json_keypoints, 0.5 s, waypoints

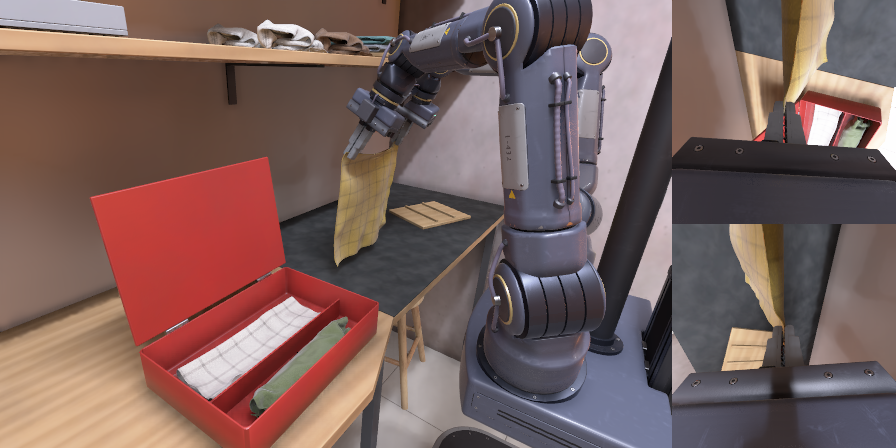R 482 -197 305, 45 -16 -88, 89 7 44, 2. L 483 34 306, 45 18 -87, -89 10 -44, 2. Base. Camera 56 736 471, 51 -77 -38, -83 -56 2
{"right": {"points": [428.5, -177.8, 411.0, 472.7, -197.7, 300.7, 492.1, -196.1, 310.3]}, "left": {"points": [428.1, 12.4, 410.4, 472.9, 35.6, 300.9, 492.3, 33.4, 310.6]}, "base": [0.0, 0.0, 0.000]}

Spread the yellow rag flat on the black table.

{"right": {"points": [464.9, -180.2, 392.5, 529.1, -198.2, 292.2, 545.1, -196.3, 304.0]}, "left": {"points": [464.6, 15.6, 391.3, 529.2, 36.2, 291.9, 545.3, 33.6, 303.8]}, "base": [0.1, -0.2, 0.000]}
